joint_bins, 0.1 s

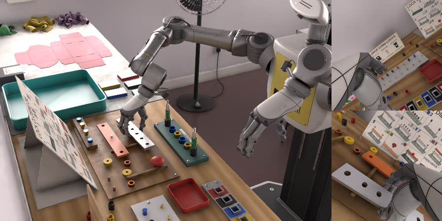R joints 73 70 -72 101 -114 55 -127, 658 -238 21, 1 6 -100, 100 7 1, 38, tips 14 23 134, 26 78 135, 7 78 135, -11 43 68. L joints 76 93 -38 134 90 -87 63, 518 319 296, 0 0 -100, -100 0 0, 104, tips 9 10 133, 25 -112 135, 7 -113 135, -11 -113 131. Torso joints 572. Base. Camera 1088 926 882, -37 -76 -53, -90 44 0

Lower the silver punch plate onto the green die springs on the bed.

132 130 130 130 133 133 127 58 128 128 128 128 128 128 128 128 128 128 128 128 128 128 128 128 128 128 128 255 128 128 128 128 128 128 128 128 128 128 128 128 128 128 128 128
